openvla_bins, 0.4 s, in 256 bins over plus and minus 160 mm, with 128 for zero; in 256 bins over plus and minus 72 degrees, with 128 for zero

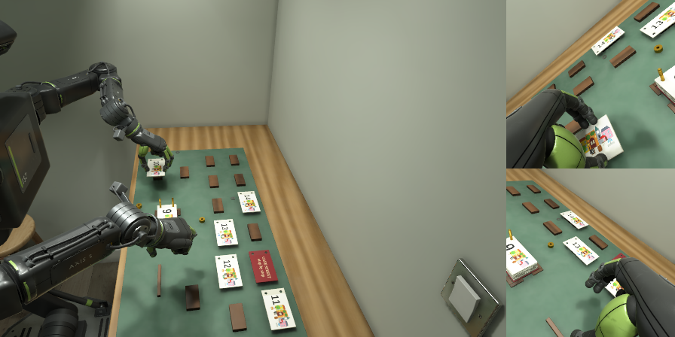R -202 186 877, -25 64 73, 81 -28 52, 60, tips 15 10 124, 24 84 125, 7 85 125, -10 41 66, -21 39 60. L -322 -3 1214, -5 84 54, -98 6 -20, 41, tips 14 -19 124, 23 -74 125, 6 -77 125, -10 -42 57, -22 -42 51. Base. Camera 1587, 6 -84 -53

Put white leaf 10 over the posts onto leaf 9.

128 128 128 128 128 128 160 128 128 128 128 128 128 128 128 128 128 128 128 128 128 128 153 165 73 128 127 128 71 128 128 128 128 128 128 128 128 128 128 128 128 128 128 128 128 128 128
